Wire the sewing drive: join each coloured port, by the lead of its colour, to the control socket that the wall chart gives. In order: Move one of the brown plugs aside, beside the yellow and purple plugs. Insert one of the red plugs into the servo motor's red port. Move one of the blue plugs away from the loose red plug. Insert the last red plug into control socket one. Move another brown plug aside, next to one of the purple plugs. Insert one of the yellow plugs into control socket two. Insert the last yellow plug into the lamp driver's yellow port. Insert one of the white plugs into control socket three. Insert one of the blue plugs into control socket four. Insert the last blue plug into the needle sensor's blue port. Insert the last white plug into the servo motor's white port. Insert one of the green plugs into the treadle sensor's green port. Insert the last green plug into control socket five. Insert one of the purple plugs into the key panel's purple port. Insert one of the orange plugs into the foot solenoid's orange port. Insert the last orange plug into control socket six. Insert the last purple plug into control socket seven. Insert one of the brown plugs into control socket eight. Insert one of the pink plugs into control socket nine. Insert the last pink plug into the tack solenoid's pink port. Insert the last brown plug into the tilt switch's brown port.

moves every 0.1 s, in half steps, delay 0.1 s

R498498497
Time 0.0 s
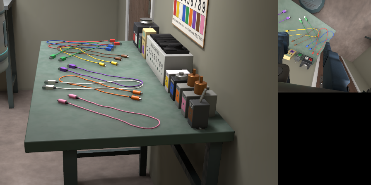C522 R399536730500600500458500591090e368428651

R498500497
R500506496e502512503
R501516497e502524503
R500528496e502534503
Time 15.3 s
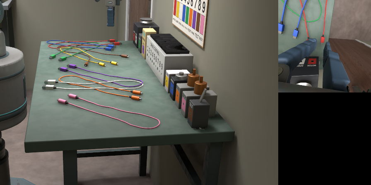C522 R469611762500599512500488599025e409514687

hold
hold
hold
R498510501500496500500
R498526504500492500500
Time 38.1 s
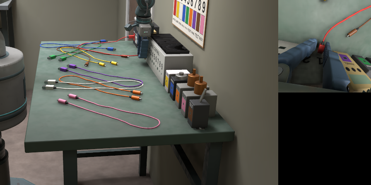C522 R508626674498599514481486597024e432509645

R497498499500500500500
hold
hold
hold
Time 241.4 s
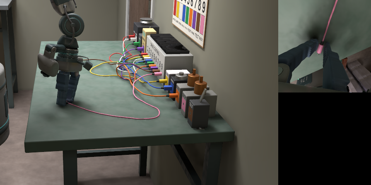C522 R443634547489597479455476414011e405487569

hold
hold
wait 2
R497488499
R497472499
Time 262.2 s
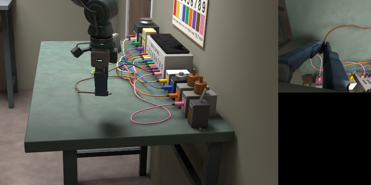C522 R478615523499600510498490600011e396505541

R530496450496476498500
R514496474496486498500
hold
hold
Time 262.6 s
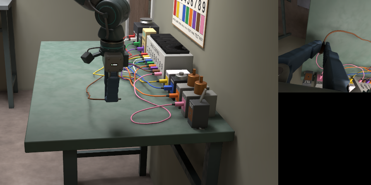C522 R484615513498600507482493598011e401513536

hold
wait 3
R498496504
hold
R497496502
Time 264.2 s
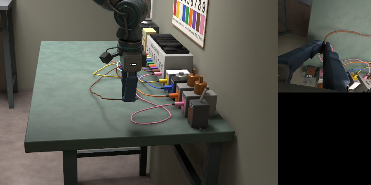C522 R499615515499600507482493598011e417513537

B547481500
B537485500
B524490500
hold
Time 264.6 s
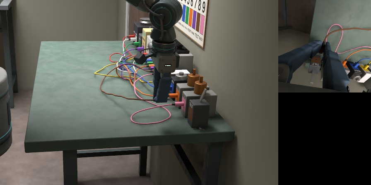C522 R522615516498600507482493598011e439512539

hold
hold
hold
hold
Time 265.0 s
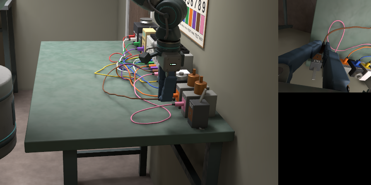C522 R522614516499600507482493598011e440513539

hold
hold
R506502501
R516512502
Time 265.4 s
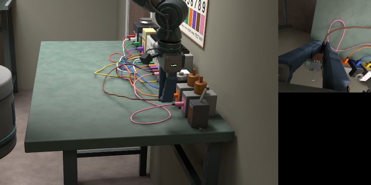C522 R523615516499600507482493598011e440513539

R529528505
R535538506
R530540507
R523534506
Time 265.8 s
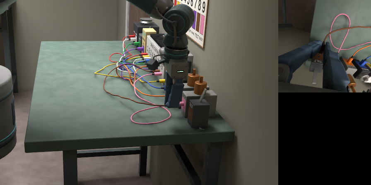C522 R530621517498600507482493598011e446523538

R513520506
R505508504
R499500503
hold
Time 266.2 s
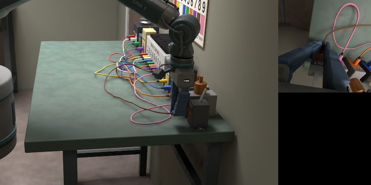C522 R532626518498600507482493598011e448526539

hold
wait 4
R504498502
R511498502
R514498503
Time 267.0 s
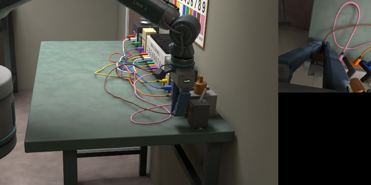C522 R534626518498600507482493598011e449527539

R514496503
R510496505
R510496505
R514496503
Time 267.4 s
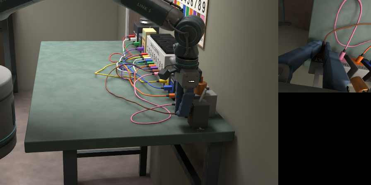C522 R536626518498600507482493598011e451531539

R517496504
R519496504
R522494505
hold
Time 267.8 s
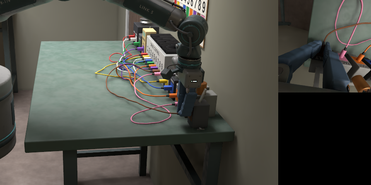C522 R538626519497600507482493598011e452534539

hold
R506496501
R497498499
R496498500
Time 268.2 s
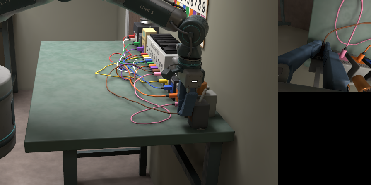C522 R538626519498600507482493598010e452533539

hold
hold
R496496500
hold
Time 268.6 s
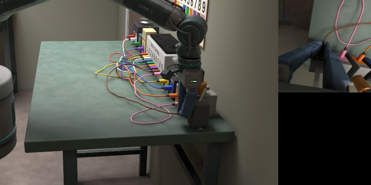C522 R538626519498600507482493598010e451532539

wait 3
R496496500
hold
hold
R496496500500500500514
hold
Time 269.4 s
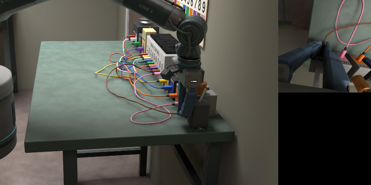C522 R538626519498600507482493598010e451531539

hold
hold
hold
R494490499
R490480499500500500506
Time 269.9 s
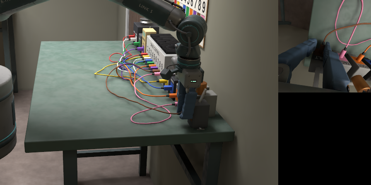C522 R537626519498600507482493598025e451531539

R486466500
R483454499
R469450496
R450454492
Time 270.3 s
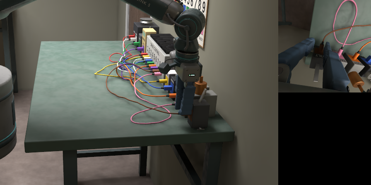C522 R535619518498600507482493598031e447524539

R423460488499500498500
R404466484497500499500
R387468480
R382470479497500499500
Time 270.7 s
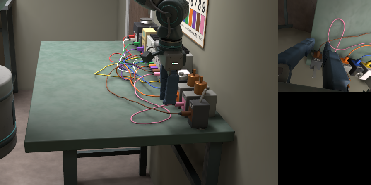C522 R518612515499600506482494598031e434506539

R379470478496500500500
R377470479
R377470479497500502500
R379470478496500500500
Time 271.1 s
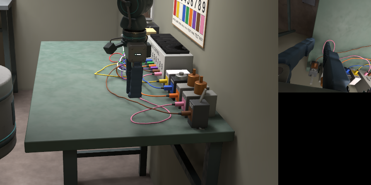C522 R493606510500600504482496598031e416490540

R382472479496500500500
R387474480496500500500
R409478485
R437484488
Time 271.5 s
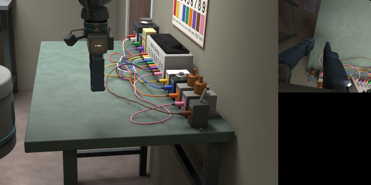C522 R472602506501600501482499598031e402482542

R467490493
R486494497
hold
hold
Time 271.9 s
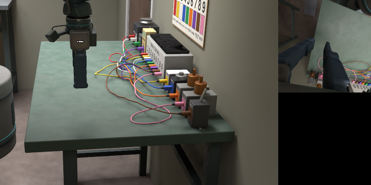C522 R463600504500600501482500598031e396479543

hold
hold
hold
hold
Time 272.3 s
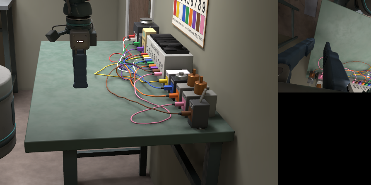C522 R463599504500600500482500598031e396479543

hold
hold
hold
hold
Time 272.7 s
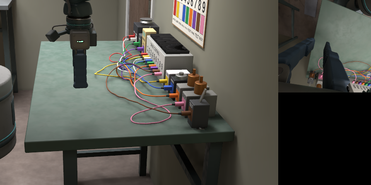C522 R464599504500600500482500598031e396479543

done
